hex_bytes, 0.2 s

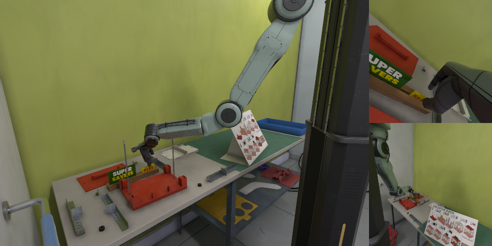R -214 449 969, 6 97 23, -51 -17 84, 14, tips 19 33 149, 21 79 150, 8 52 90, -13 49 80. Base. Camera 528, -1 24 97, 100 2 0

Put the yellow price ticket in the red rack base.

80A7CF8AE8208107E1ECA80384D8088037D380C800800800800800800800800800
